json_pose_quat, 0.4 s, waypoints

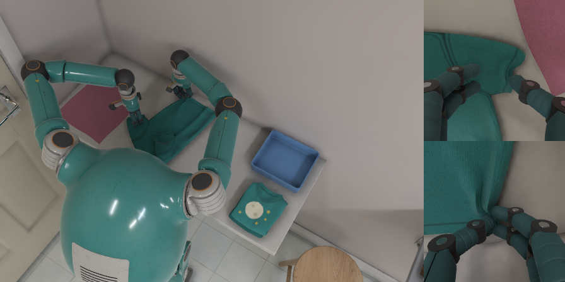R 588 35 830, 5 3 -100, 33 94 4, 0, tips 0 -7 145, 12 5 146, -12 4 146. L 411 172 849, -2 -2 -100, 73 69 -3, 33, tips 0 26 145, 12 -25 148, -12 -24 148. Base. Camera -416 -403 2280, 49 15 -86, 30 -95 1
{"right": {"position": [0.588, 0.035, 0.830], "rotation": [0.022, 0.169, 0.985, 0.019], "gripper": 0.000, "thumb": [0.000, -0.007, 0.145], "index": [0.012, 0.005, 0.146], "middle": [-0.012, 0.004, 0.146]}, "left": {"position": [0.411, 0.172, 0.849], "rotation": [0.005, -0.396, -0.918, 0.012], "gripper": 0.033, "thumb": [0.000, 0.026, 0.145], "index": [0.012, -0.025, 0.148], "middle": [-0.012, -0.024, 0.148]}, "base": [0.000, 0.000, 0.000]}

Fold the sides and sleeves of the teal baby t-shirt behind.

{"right": {"position": [0.588, 0.035, 0.829], "thumb": [0.000, 0.024, 0.124], "index": [0.012, -0.021, 0.132], "middle": [-0.012, -0.021, 0.131]}, "left": {"position": [0.413, 0.178, 0.845], "rotation": [0.003, -0.421, -0.907, 0.021], "gripper": 0.030, "thumb": [0.000, 0.024, 0.145], "index": [0.012, -0.023, 0.147], "middle": [-0.012, -0.023, 0.147]}}
